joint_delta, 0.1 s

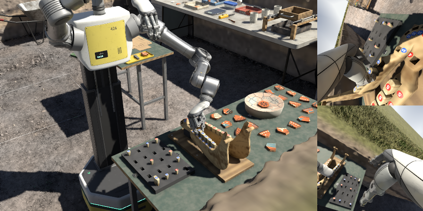R joints 117 38 -62 89 -96 101 -105, 529 56 604, 0 0 -100, 100 0 0, 104, tips 9 -10 133, 25 112 135, 7 113 135, -11 113 131. L joints 28 49 -33 104 74 -56 -62, 643 235 98, 42 -3 -91, 2 100 -2, 5, tips 16 -35 134, 17 -63 135, 7 -49 68, -11 -47 60. Torso joints 811. Base. Camera 1727 -537 1055, -76 39 -52, 48 88 -5

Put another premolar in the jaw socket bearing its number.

L500500500500500500500495t501499499i500501500m500500500r500501500 B500500500
